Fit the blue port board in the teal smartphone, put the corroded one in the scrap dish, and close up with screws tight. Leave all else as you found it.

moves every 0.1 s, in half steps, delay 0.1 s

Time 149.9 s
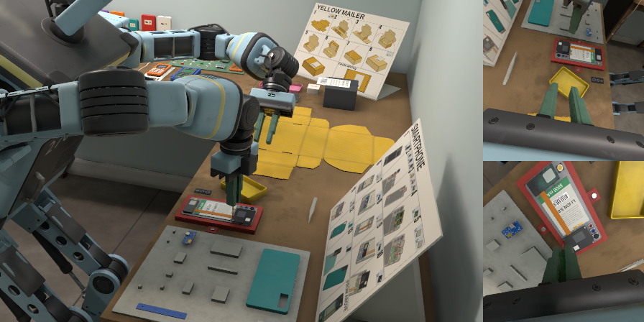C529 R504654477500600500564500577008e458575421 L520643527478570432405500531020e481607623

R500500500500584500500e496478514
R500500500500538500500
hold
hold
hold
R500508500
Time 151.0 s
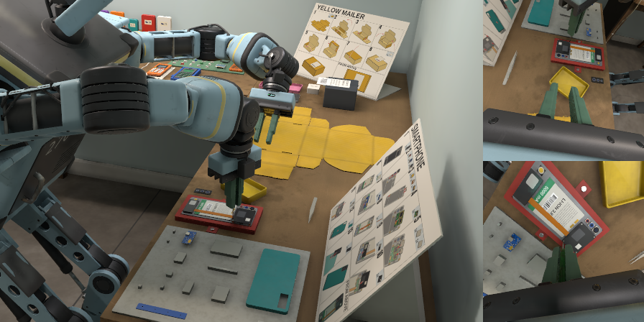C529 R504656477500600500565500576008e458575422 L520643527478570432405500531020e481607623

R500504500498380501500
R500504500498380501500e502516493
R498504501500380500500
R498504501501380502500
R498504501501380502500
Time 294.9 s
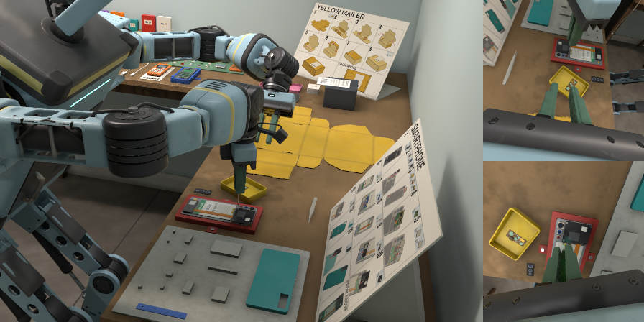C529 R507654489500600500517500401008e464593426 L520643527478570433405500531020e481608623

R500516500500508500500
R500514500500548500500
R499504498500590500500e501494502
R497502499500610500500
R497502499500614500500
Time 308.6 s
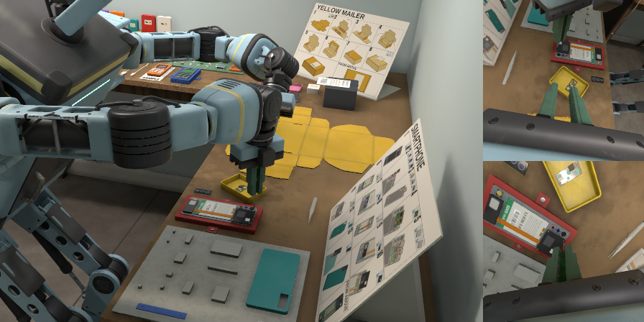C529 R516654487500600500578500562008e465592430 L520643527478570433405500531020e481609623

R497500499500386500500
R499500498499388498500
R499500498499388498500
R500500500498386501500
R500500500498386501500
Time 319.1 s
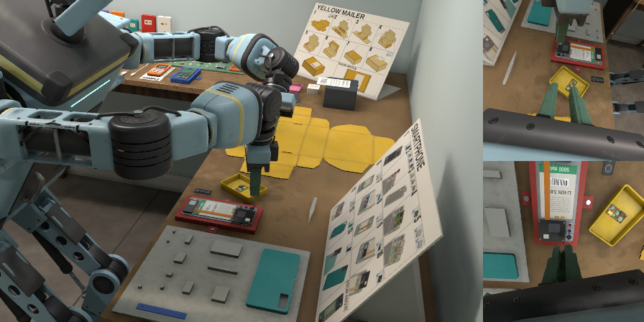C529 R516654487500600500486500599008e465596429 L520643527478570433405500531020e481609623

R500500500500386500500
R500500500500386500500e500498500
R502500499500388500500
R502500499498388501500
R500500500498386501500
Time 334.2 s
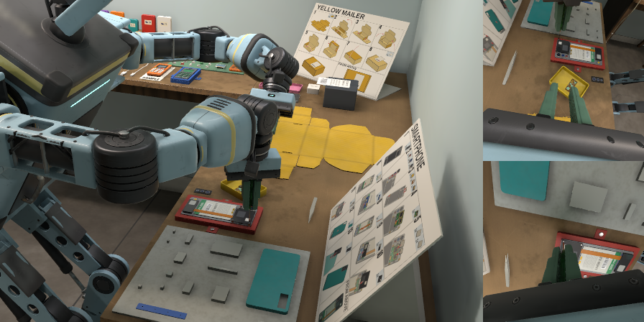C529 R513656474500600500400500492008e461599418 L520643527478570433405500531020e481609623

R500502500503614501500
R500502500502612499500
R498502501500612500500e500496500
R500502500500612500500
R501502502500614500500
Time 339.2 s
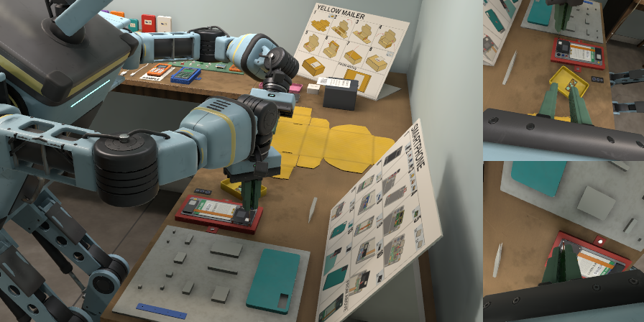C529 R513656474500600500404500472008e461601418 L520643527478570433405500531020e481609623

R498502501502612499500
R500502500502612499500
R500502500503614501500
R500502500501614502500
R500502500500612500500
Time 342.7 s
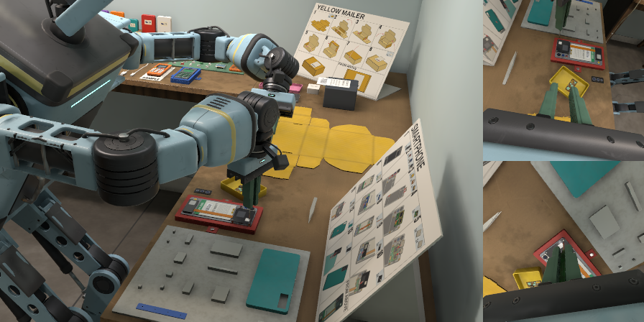C529 R513654474500600500445500417008e461600418 L520643527478570433405500531020e481609623

R501500502498394501500
R500500500500434500500
Re499492498
hold
R501498502500500500500
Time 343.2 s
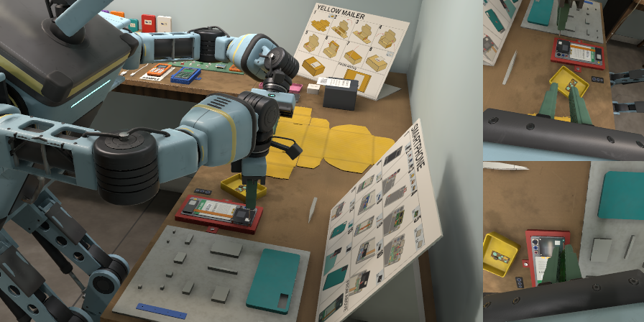C529 R513654474500600500502500400008e462600418 L520643527478570433405500531020e481609623

hold
R500502500
R500508500
R500516500500508500500
R500512500500548500500
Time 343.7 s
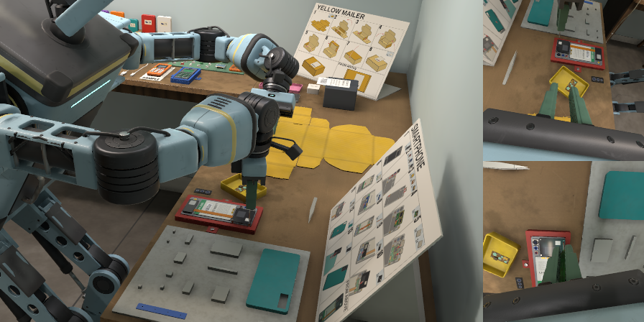C529 R513655475500600500502500400008e462600418 L520643527478570433405500531020e481609623

R499504498500590500500
R499502498500608500500
R499502498500612500500
R497502499500614500500
R498502501502612499500
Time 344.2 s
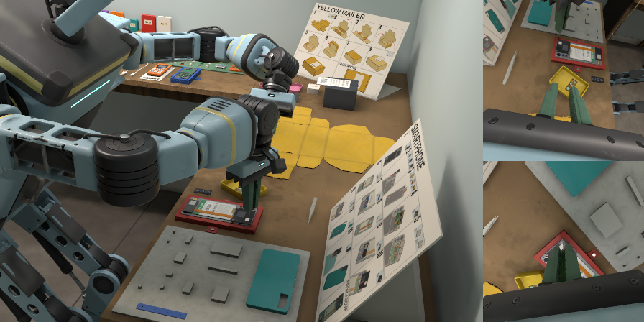C529 R513656474500600500424500435008e462601418 L520643527478570433405500531020e481609623

R498502501502612499500
R498502501503612501500
R498502501501612502500e501494502
R498502501500614500500
R498502501500612500500
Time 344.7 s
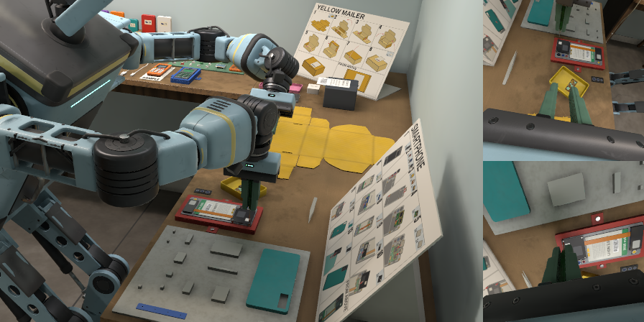C529 R513656475500600500406500535008e461601418 L520643527478570433405500531020e481609623

R500502500502612499500
R500502500503614501500
R500502500501614502500
R500502500500612500500
R498502501500612500500
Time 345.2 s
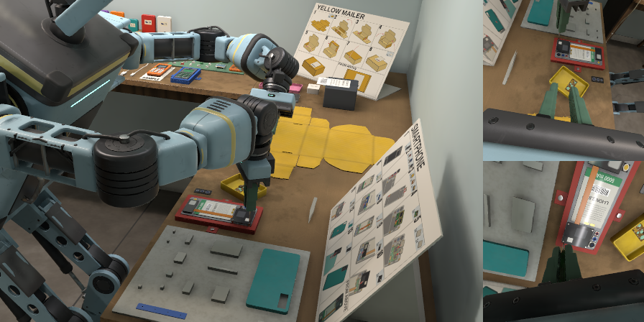C529 R513656475500600500485500599008e461601418 L520643527478570433405500531020e481609623

R500502500500614500500e501496502
R501502502500614500500
R501502502500612500500
R500502500502612499500
R500500500503604501500
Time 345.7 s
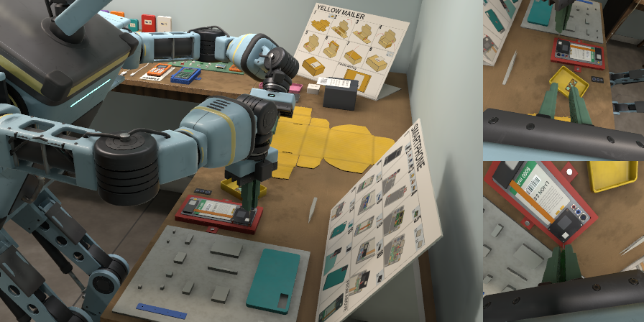C529 R513656475500600499579500561008e462601418 L520643527478570433405500531020e481609623

R500494500501566502500
R500486500500516500500
R501486502500456500500
R500494500500410500500
R500500500500390500500
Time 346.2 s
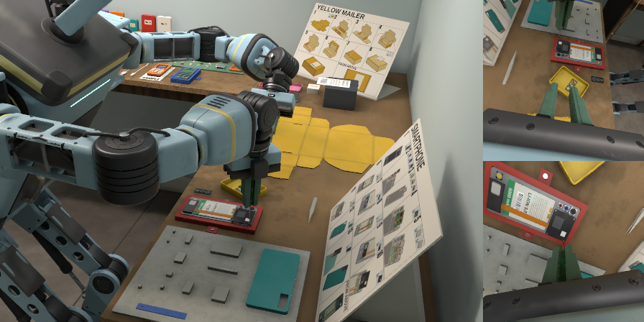C529 R513654475500600500588500548008e462600418 L520643527478570433405500531020e481609623

R500500500500388500500e500494500
R500500500499388498500
R499498498499388498500
R499500498498386501500
R499500498498386501500
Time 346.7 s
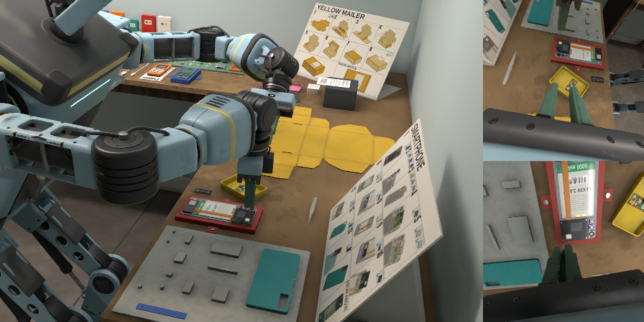C529 R513654475500600500501500600008e461600418 L520643527478570433405500531020e481609623

R500500500500388500500
R500500500500388500500
R500500500500388500500
R502500499500386500500
R502500499500386500500
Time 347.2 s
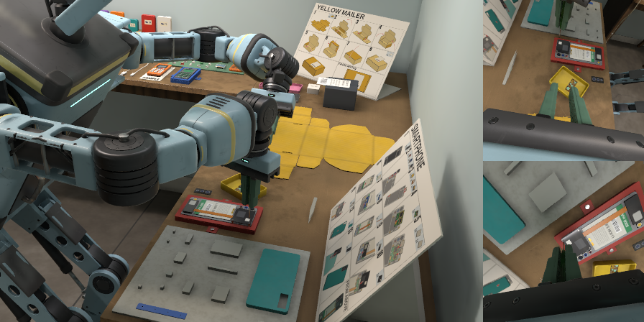C529 R513654475500600500413500549008e461600418 L520643527478570433405500531020e481609623

R502500499498388501500
R500500500498388501500
R500500500500388500500
R500500500500388500500e499494498
R502500499500386500500
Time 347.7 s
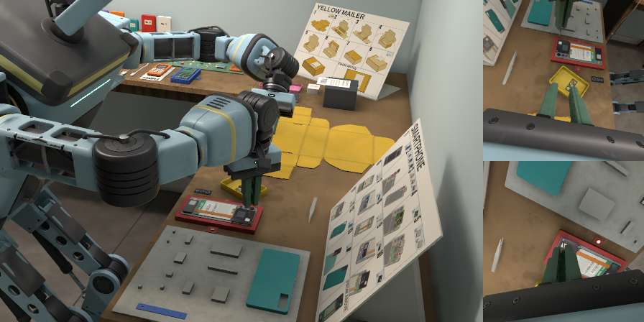C529 R513654475500600500415500448008e461601418 L520643527478570433405500531020e481609623

R501500502500386500500
R501500502498388501500
R500500500497396499500
R500500500500434500500
R500500500500476500500
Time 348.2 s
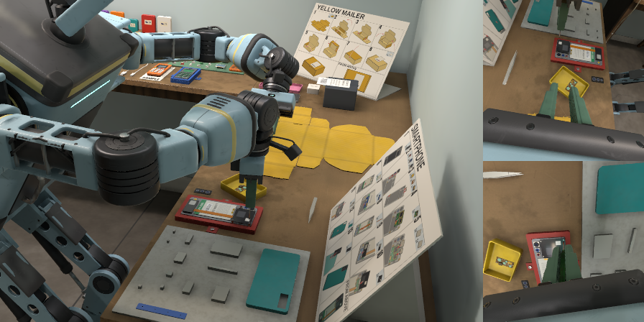C529 R513654475500600500498500400008e462600418 L520643527478570433405500531020e481609623

hold
hold
R500508500
R500516500500508500500
R500514500500548500500
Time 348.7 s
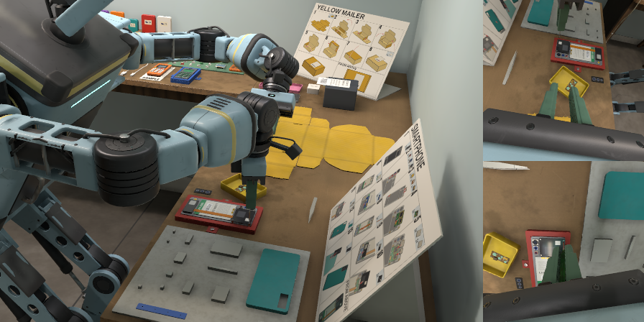C529 R513655475500600500502500400008e462601418 L520643527478570433405500531020e481609623

R500504500502590499500
R499502498502608499500
R499502498502612499500e499496498
R499502498501614502500
R500502500501614502500
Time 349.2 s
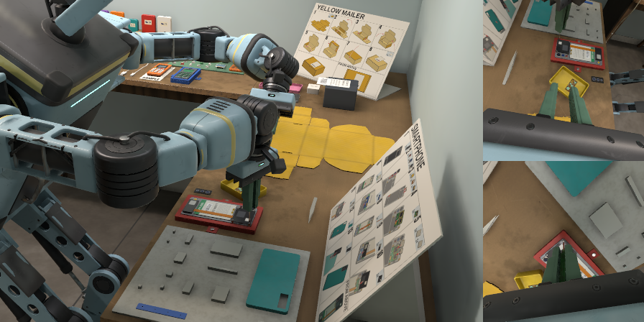C529 R513656474500600500425500434008e461601418 L520643527478570433405500531020e481609623

R498502501500612500500
R498502501500612500500
R498502501502612499500
R500502500502614499500
R500502500500614500500
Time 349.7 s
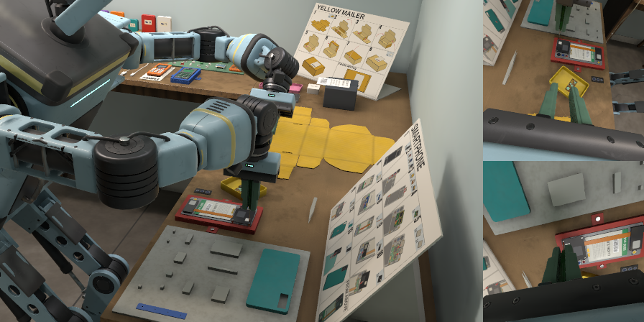C529 R513656474500600500406500535008e461602418 L520643527478570433405500531020e481609623

R500502500500612500500e500494500
R498502501500612500500
R498502501502612499500
R500502500502612499500
R501502502501612502500
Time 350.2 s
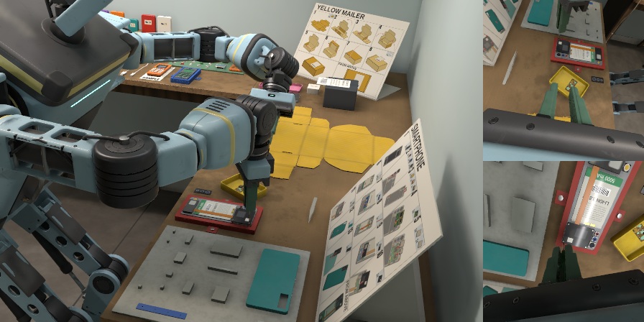C529 R513656475501600500485500599008e461601418 L520643527478570433405500531020e481609623

R501502502501612502500
R500502500500614500500
R500502500500614500500
R500502500500612500500
R500500500500604500500e501494502
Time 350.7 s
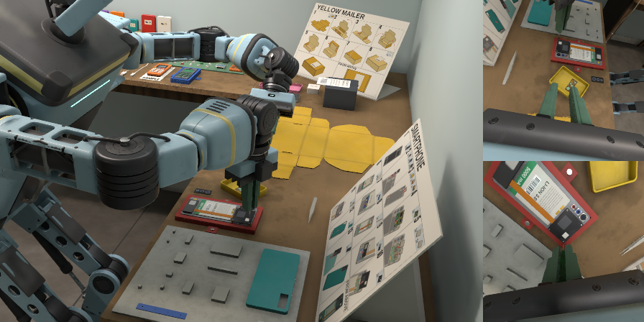C529 R513656475500600500580500561008e462602418 L520643527478570433405500531020e481609623

R500492500500566500500
R500486500500516500500
R501488502500456500500
R500494500500410500500
R500498500500390500500
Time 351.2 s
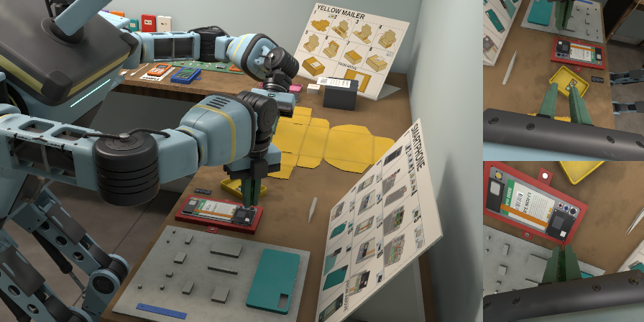C529 R513654475500600500588500548008e462601418 L520643527478570433405500531020e481609623

R499500498500388500500
R499500498500388500500
R500500500498388501500
R500500500498388501500
R500500500500388500500
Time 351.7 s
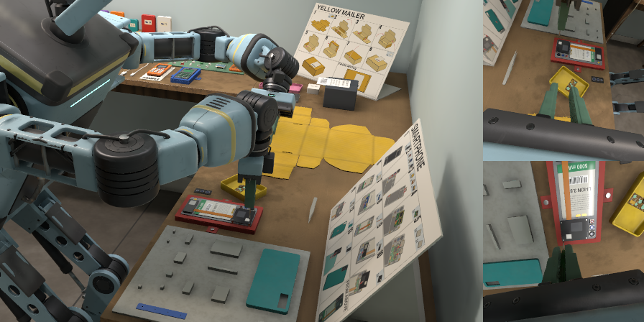C529 R513654475500600500501500600008e462601418 L520643527478570433405500531020e481609623

R499500498500386500500
R499500498500386500500
R500500500500388500500
R502500499500388500500
R502500499500388500500e500494500
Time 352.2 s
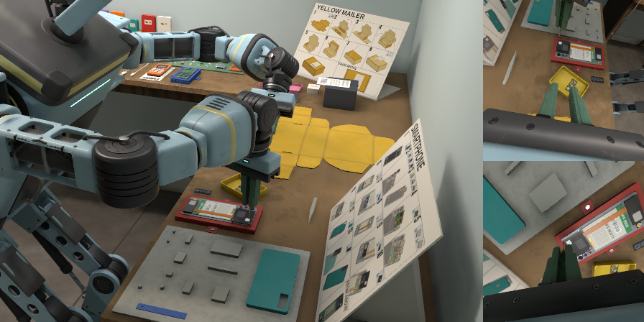C529 R513654474500600500413500549008e461601418 L520643527478570433405500531020e481609623

R502500499500388500500
R500500500499388498500
R500500500500386500500
R500500500498386501500
R500500500498388501500
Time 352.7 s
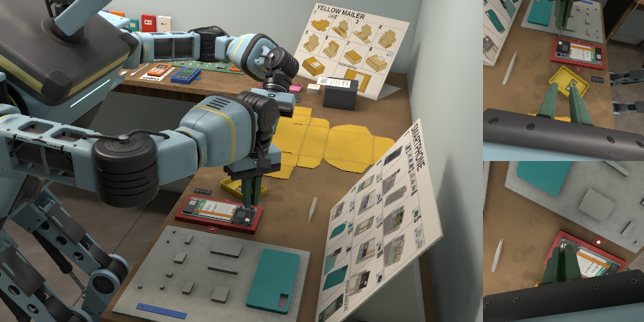C529 R513654474500600500415500447008e461601418 L520643527478570433405500531020e481609623

R501500502500388500500
R503500501500388500500
R500500500500394500500
R500500500500434500500
hold
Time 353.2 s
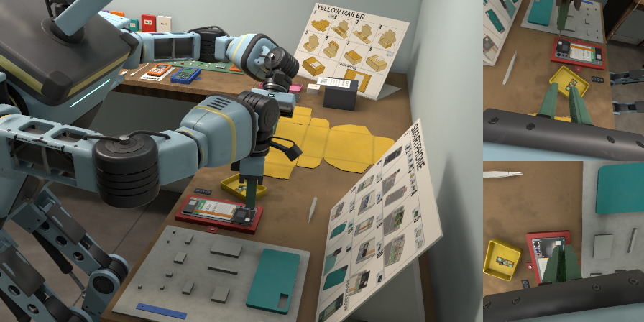C529 R513654475500600500498500400008e462601418 L520643527478570433405500531020e481609623

hold
R500500500500500500500
hold
R500502500
R500508500
R500516500500508500500
R500512500500548500500
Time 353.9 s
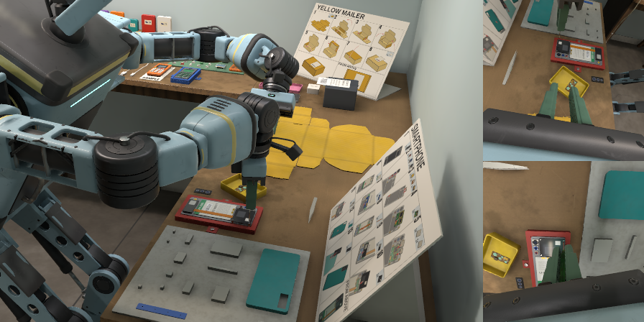C529 R513655475500600500501500400008e462602418 L520643527478570433405500531020e481609623

R500504500500592500500e500496500
R498502501500612500500
R497502499500614500500
R499502498500614500500
R500502500500616500500
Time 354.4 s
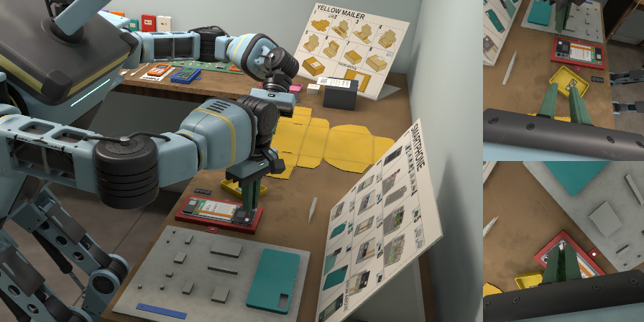C529 R513656474500600500423500436008e461602418 L520643527478570433405500531020e481609623

R500502500500614500500
R498502501502614499500
R498502501502616499500
R498502501502616499500e499496496
R498502501501614502500
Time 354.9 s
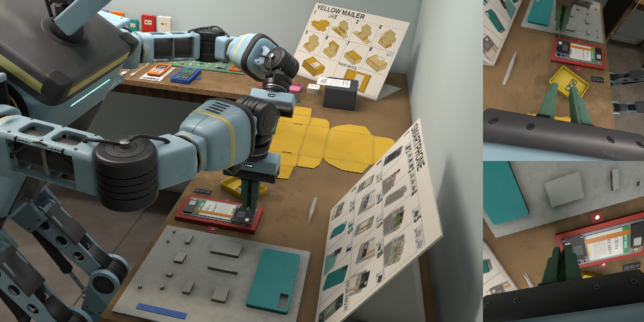C529 R513656475500600500408500539008e461603418 L520643527478570433405500531020e481609623

R500502500501614502500
R500502500500616500500
R500502500500616500500
R500502500500614500500
R500502500500614500500
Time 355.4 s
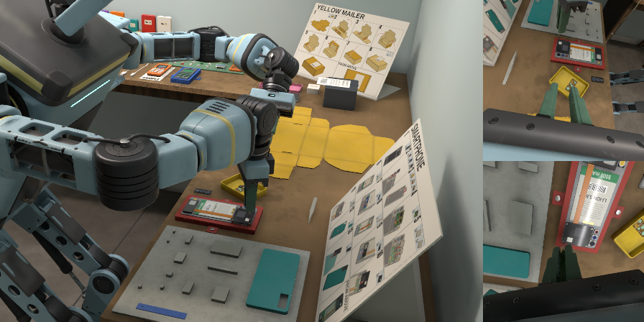C529 R513656475500600500492500600008e461603418 L520643527478570433405500531020e481609623

R500502500500616500500
R500502500500616500500e501496502
R500502500501614502500
R500500500503606501500
R500492500500568500500
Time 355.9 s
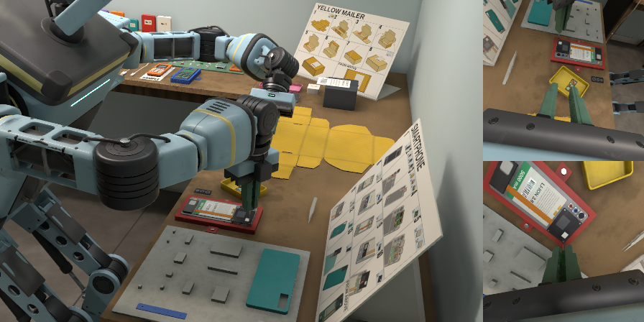C529 R513656475500600500584500555008e462603418 L520643527478570433405500531020e481609623

R500486500500516500500
R501486502500456500500
R498494501500408500500
R500500500500388500500
R499502498500386500500
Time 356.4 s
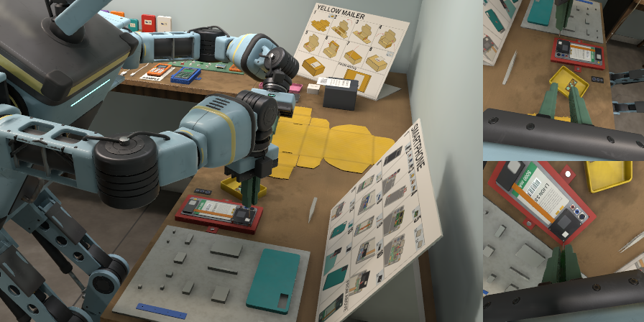C529 R512654475500600500566500575008e461602418 L520643527478570433405500531020e481609623

R500500500499386498500
R500500500499384498500
R499500498498384501500
R499500498498386501500
R500500500500386500500
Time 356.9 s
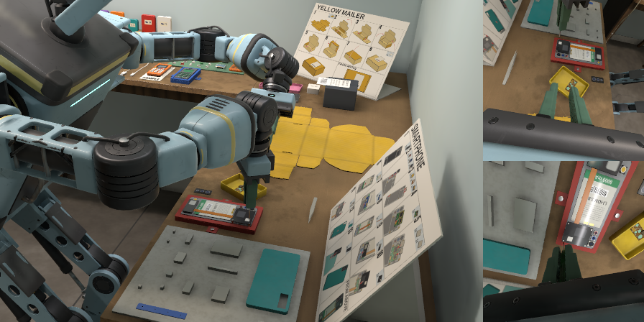C529 R512654475500600500465500594008e461602418 L520643527478570433405500531020e481609623

R502500499500384500500
R502500499500384500500
R500500500500386500500
R500500500500386500500
R502500499500384500500e500492500
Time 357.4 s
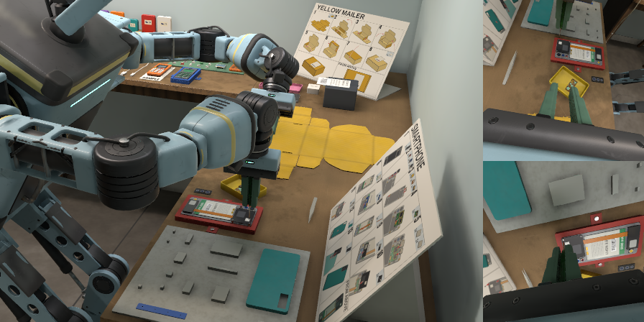C529 R513654474500600500401500512008e461602418 L520643527478570433405500531020e481609623

R502500499500384500500
R500498500497384499500
R500500500497386499500
R500500500500386500500
R501500502500386500500
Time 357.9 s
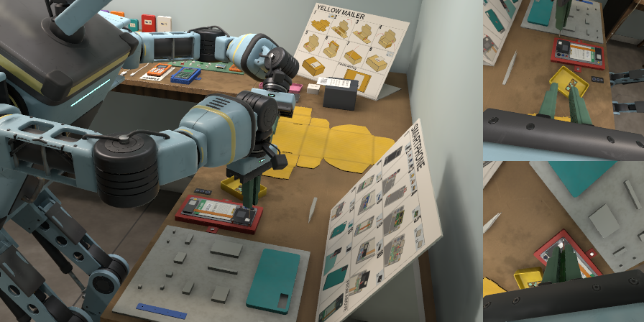C529 R513654474500600500443500418008e461601418 L520643527478570433405500531020e481609623

R501500502498392501500
R500500500498432501500
R500500500500476500500
hold
hold
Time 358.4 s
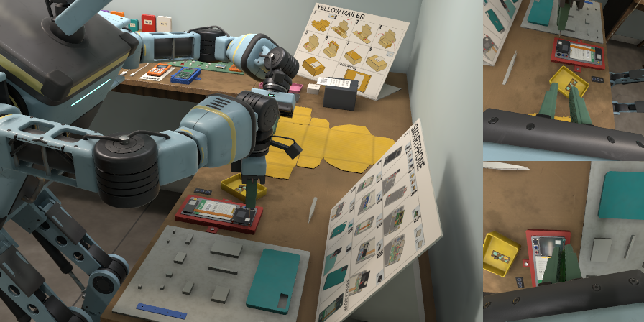C529 R513654475500600500503500400008e462601418 L520643527478570433405500531020e481609623

R500510500
R500516500500508500500
R501512497500548500500
R499504498500590500500
R499502498500610500500
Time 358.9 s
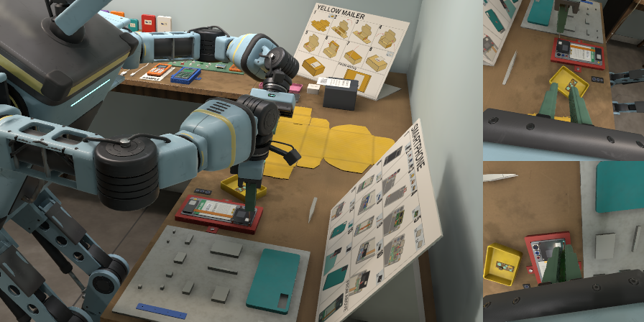C529 R513656474500600500478500402008e461603418 L520643527478570433405500531020e481609623

R500502500500612500500
R500502500502612499500e499494498
R498502501502612499500
R498502501502612499500
R498502501501614502500
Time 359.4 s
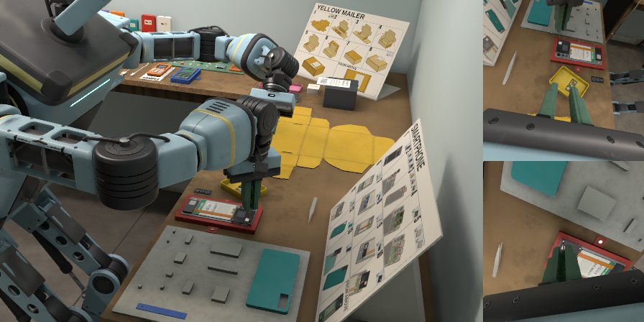C529 R513656474501600500404500472008e461602418 L520643527478570433405500531020e481609623

R500502500501614502500
R498502501500612500500
R498502501502612499500
R498502501502614499500
R500502500500614500500
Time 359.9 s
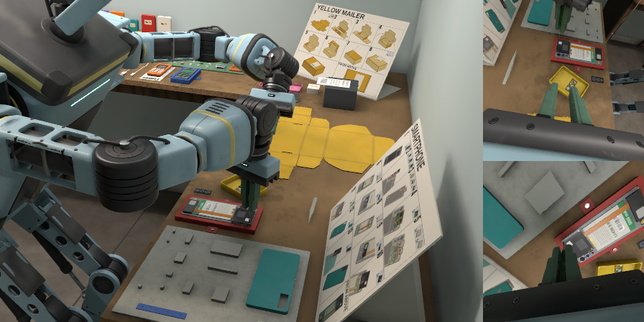C529 R513656474500600500429500571008e461603418 L520643527478570433405500531020e481609623

R500502500501612502500
R500502500501612502500
R500502500500614500500e500496500
R501502502500614500500
R500502500500612500500
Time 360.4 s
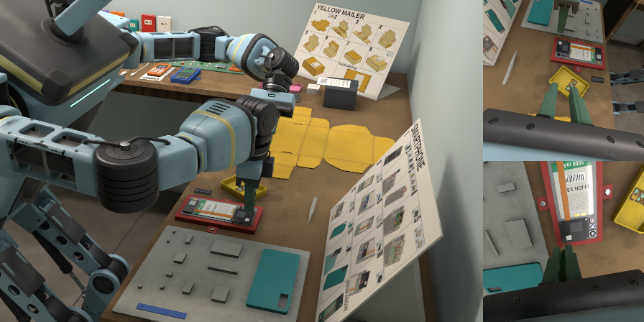C529 R513656475500600500528500596008e461604418 L520643527478570433405500531020e481609623

R500502500500612500500
R500502500500612500500
R500502500500612500500
R500500500502606499500
R501492502502566499500
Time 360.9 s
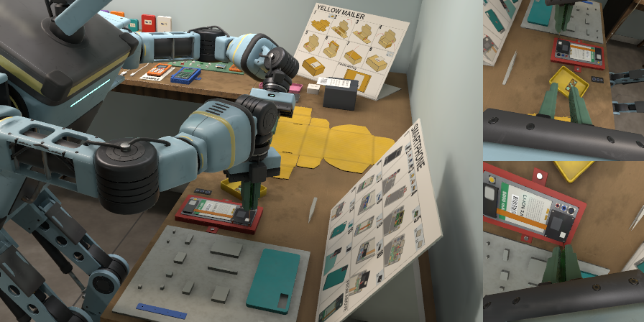C529 R513656475500600499597500523008e461604418 L520643527478570433405500531020e481609623

R501486502501522502500
R501486502500504500500
hold
hold
hold
R497500499500450500500
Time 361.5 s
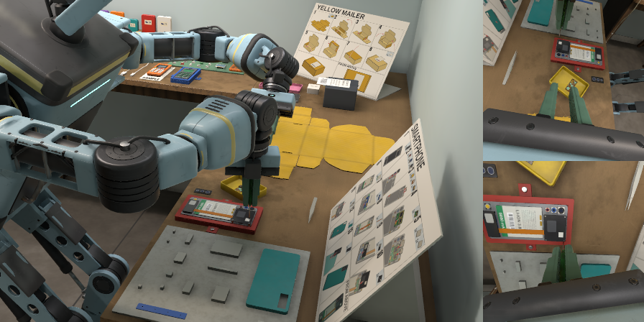C529 R513654475500600500600500503008e462604418 L520643527478570433405500531020e481609623

R494500500498402501500
R490500501498386501500
R486500503500384500500
R482500504500384500500e497492491
R480500503500384500500
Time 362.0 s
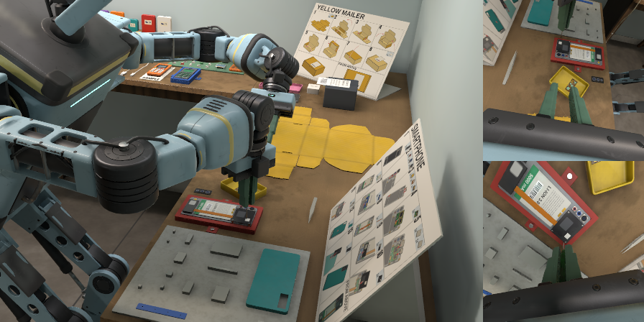C529 R511654475500600500567500574008e461604417 L520643527478570433405500531020e481609623

R480498503500384500500
R480498505500384500500
R482500504498384501500
R484500502498384501500
R487500500500384500500
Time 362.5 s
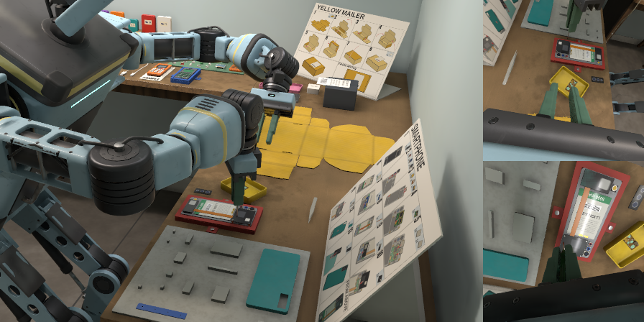C529 R505654476500600500465500594008e460603415 L520643527478570433405500531020e481609623

R494500500500384500500
R498500501500384500500
R499500503500384500500
R500500500500384500500e500492500
R500500500500384500500
